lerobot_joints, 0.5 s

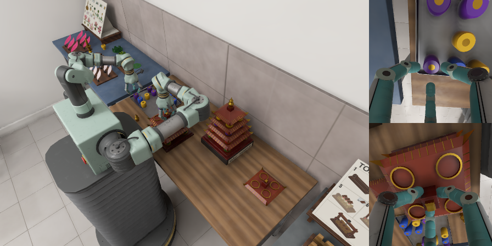R joints 93 7 -94 103 -122 105 108, 411 48 157, 0 -2 -100, -71 71 -2, 25, tips 0 -23 146, 17 9 145, -18 9 146. L joints 85 74 -100 99 -121 90 -57, 429 473 70, 0 0 -100, 56 -83 0, 41, tips 0 29 146, 25 -14 146, -25 -14 146. Torso joints 354. Base. Camera -65 -787 1118, 39 56 -73, 78 -63 -6
{"right_j1.pos": 92.8, "right_j2.pos": 6.7, "right_j3.pos": -93.8, "right_j4.pos": 103.2, "right_j5.pos": -121.7, "right_j6.pos": 105.3, "right_j7.pos": 108.0, "right_grip.pos": 18, "right_thumb_x.pos": 0.0, "right_thumb_y.pos": -22.5, "right_thumb_z.pos": 146.3, "right_index_x.pos": 17.0, "right_index_y.pos": 9.2, "right_index_z.pos": 145.2, "right_middle_x.pos": -17.9, "right_middle_y.pos": 9.2, "right_middle_z.pos": 145.5, "left_j1.pos": 84.7, "left_j2.pos": 73.9, "left_j3.pos": -99.8, "left_j4.pos": 98.9, "left_j5.pos": -120.7, "left_j6.pos": 89.7, "left_j7.pos": -56.6, "left_grip.pos": 29, "left_thumb_x.pos": 0.0, "left_thumb_y.pos": 28.5, "left_thumb_z.pos": 146.1, "left_index_x.pos": 24.6, "left_index_y.pos": -14.3, "left_index_z.pos": 146.3, "left_middle_x.pos": -25.1, "left_middle_y.pos": -14.3, "left_middle_z.pos": 146.3, "t1.pos": 353.5, "forward.pos": 0.0, "left.pos": 0.0, "turn_left.pos": 0.0}

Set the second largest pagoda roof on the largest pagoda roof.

{"right_j1.pos": 91.7, "right_j2.pos": 6.6, "right_j3.pos": -94.5, "right_j4.pos": 103.2, "right_j5.pos": -122.7, "right_j6.pos": 104.4, "right_j7.pos": 108.5, "right_grip.pos": 8, "right_thumb_x.pos": 0.0, "right_thumb_y.pos": -6.9, "right_thumb_z.pos": 138.7, "right_index_x.pos": 6.4, "right_index_y.pos": -0.1, "right_index_z.pos": 138.7, "right_middle_x.pos": -3.8, "right_middle_y.pos": -3.4, "right_middle_z.pos": 136.5, "left_j1.pos": 84.7, "left_j2.pos": 73.9, "left_j3.pos": -99.8, "left_j4.pos": 98.9, "left_j5.pos": -120.7, "left_j6.pos": 89.7, "left_j7.pos": -56.6, "left_grip.pos": 29, "left_thumb_x.pos": 0.0, "left_thumb_y.pos": 28.6, "left_thumb_z.pos": 146.0, "left_index_x.pos": 24.7, "left_index_y.pos": -14.5, "left_index_z.pos": 146.2, "left_middle_x.pos": -24.5, "left_middle_y.pos": -13.8, "left_middle_z.pos": 146.2, "t1.pos": 353.6, "forward.pos": 0.0, "left.pos": 0.1, "turn_left.pos": 0.0}
